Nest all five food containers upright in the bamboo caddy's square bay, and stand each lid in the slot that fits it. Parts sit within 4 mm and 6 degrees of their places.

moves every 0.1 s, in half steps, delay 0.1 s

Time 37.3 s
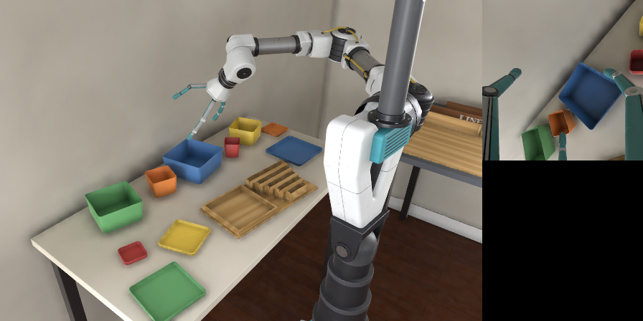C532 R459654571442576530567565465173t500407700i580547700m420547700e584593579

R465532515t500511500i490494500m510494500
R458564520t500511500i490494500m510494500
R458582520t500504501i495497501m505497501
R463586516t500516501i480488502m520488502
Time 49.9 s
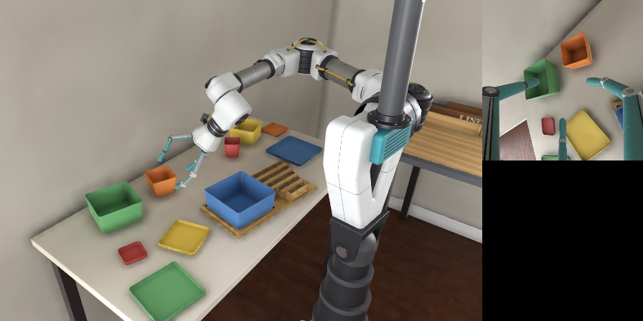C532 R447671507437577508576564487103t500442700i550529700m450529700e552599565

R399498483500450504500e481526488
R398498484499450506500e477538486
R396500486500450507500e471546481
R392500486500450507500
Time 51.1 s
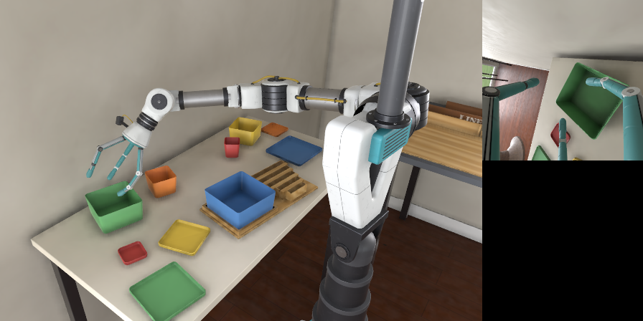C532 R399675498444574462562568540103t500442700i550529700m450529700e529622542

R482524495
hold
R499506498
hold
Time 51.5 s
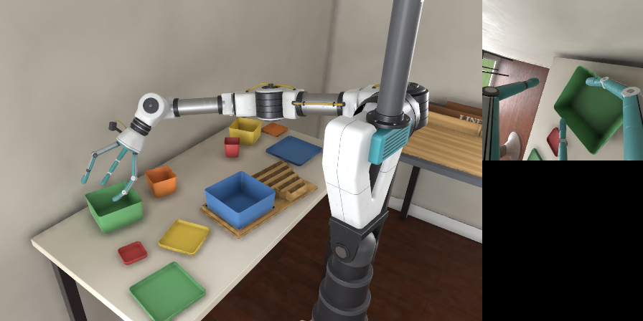C532 R395679498445573460559568543103t500442700i550529700m450529700e525625534

hold
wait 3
R503498498
hold
hold
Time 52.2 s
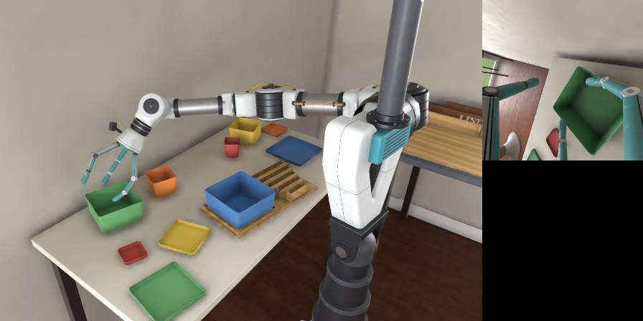C532 R395679498445573460559568543103t500442700i550529700m450529700e525625534

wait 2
R503506498
R503516498498500501500
R504528500
R504536500
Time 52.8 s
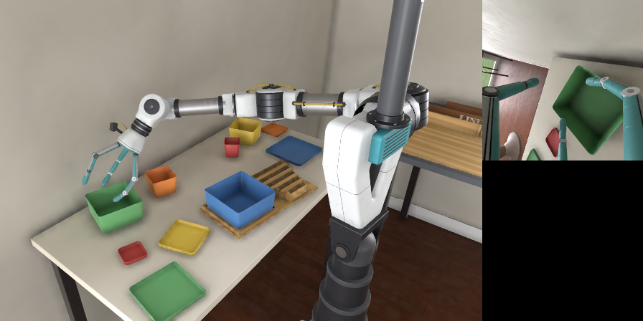C532 R396680498444573460559569543103t500442700i550529700m450529700e526627534

R503536498
R502532496
R501524497
R501518497
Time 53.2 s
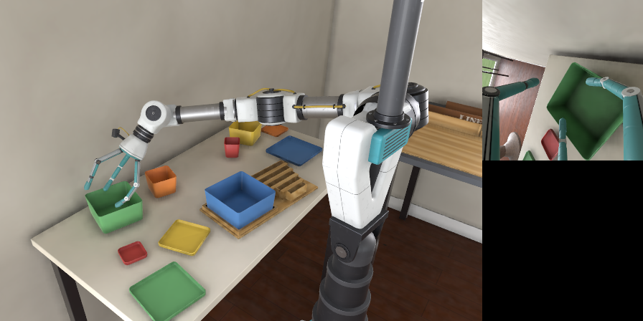C532 R396686498444572460559569542103t500442700i550529700m450529700e526630533

hold
hold
hold
hold
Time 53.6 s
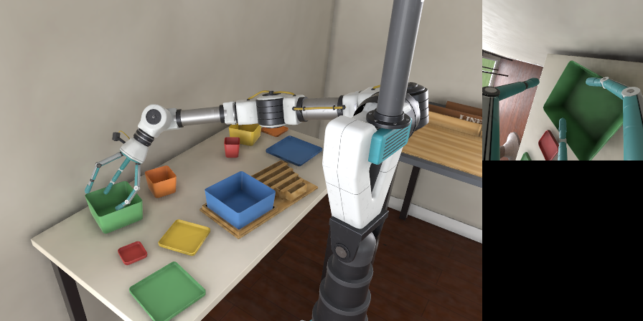C532 R396688498444572460559569542103t500442700i550529700m450529700e526631533

Rt500494500i505503500m494503500
Rt500488500i510506500m490506500
hold
hold
Ri506503499m494502499
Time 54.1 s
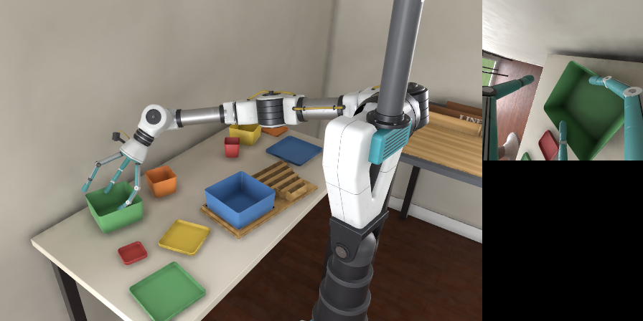C532 R396688498444572460559569542120t500430700i556533700m445533700e526631533

Ri507503499m493502499
Ri508503499m492503499
Ri509503499m491503499
R502494496i510504499m490503499
R502486496i511504498m489504498
R501474497i511504498m488504498
R501460497i511504498
R501452497i512502498m488502498
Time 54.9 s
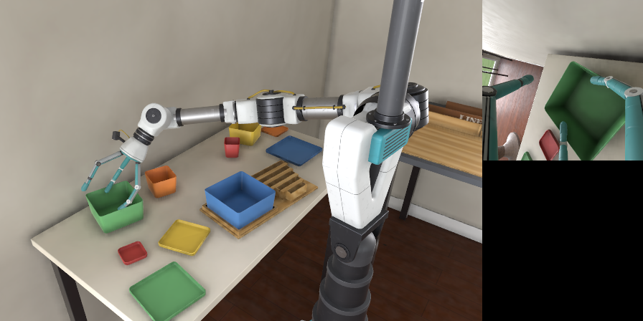C532 R396687498444573460559569542123t500430700i557535700m443535700e526630534

R502456496i513502498m487502498
R502468496
R501480497i514501498m486502498
Ri515501498m485501498
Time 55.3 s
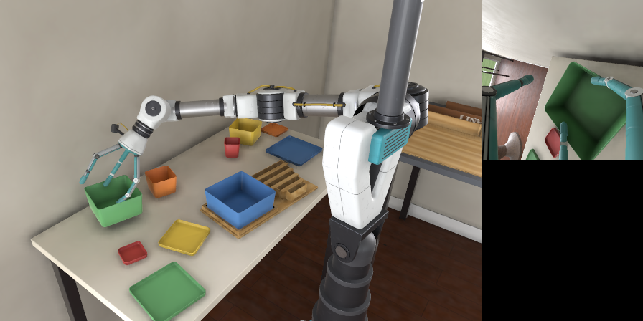C532 R396680498444572460559569542123t500430700i557536700m443536700e526626535

Ri516501498
Rm484501498
Ri517501498m483501498
Ri518501497m482501497
R503488498
R503470498i519501497m481502497
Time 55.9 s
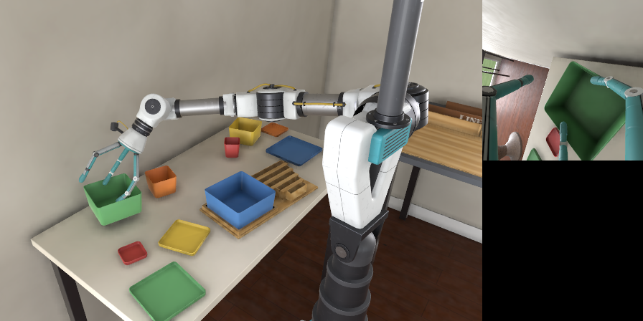C532 R396679498444572460559569542122t500430700i557535700m443535700e526626535

R513448499i520502497m480502497
R531430500
R560424502500498500500i521502497m479502497
R596432503i522502497m478502497
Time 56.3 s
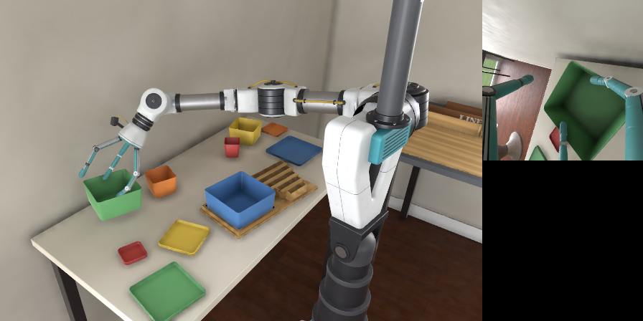C532 R398672498444572460559569542122t500430700i557534700m443534700e529621541

R625444506500496500500i523502496m477502496
R642458507500494500500m477503496
R647466508499492498500i524503496m476503496
R651472506501492497500m475503496
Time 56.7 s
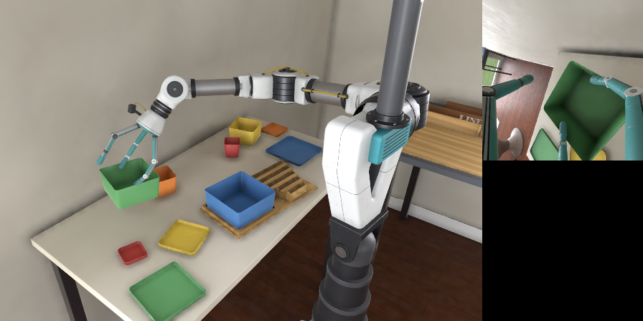C532 R414664500444572459558569543122t500430700i557534700m443534700e540618555

R651476506501492497500i525503496
R651480506501492497500i526503495m474503495
R651482506499492498500i527504495m473504495
R651484506499492498500
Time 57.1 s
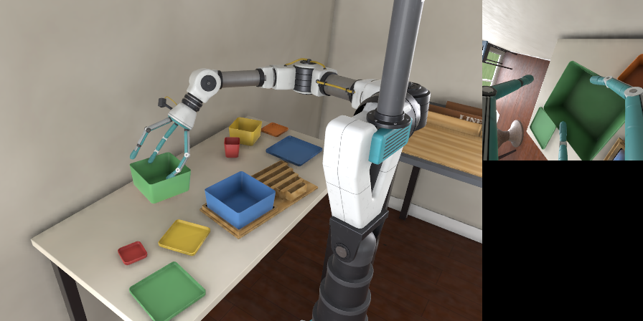C532 R441660501446572457556569546122t500430700i557534700m443534700e563616571

R650488504499492498500i528504495m472504495
R650492504501492497500m471504495
R650496504501492497500i529504494m470504494e628498537
R651500506501492497500i530505494e633500529
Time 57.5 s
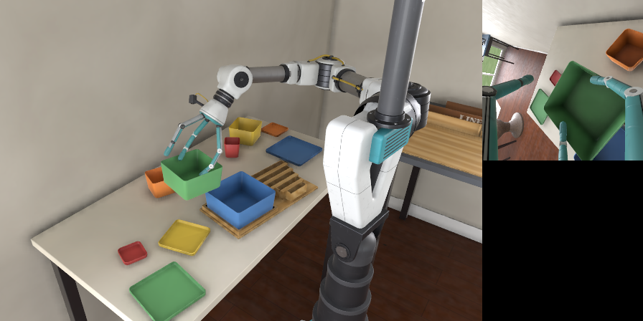C532 R465658503447572455555569547122t500430700i557534700m443534700e582616579

R649508507i531505494m469504494e640504522
R646518506499494498500e643512513
R623540503499494498500i532505493m468505493
R583566500i533505493m467505493
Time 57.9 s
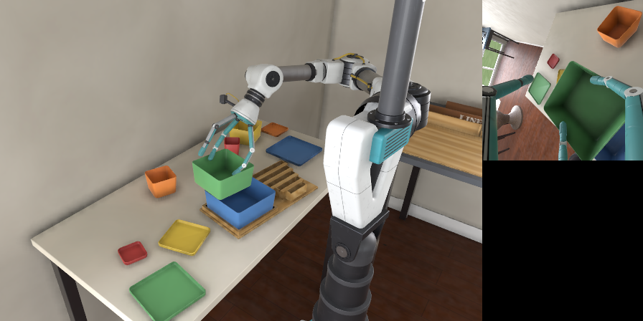C532 R486659504449573454554569549122t500430700i557534700m443534700e599616582

R544580498
R517580496i534505493m466505493
R505564497i535506492m465505492
R502546496
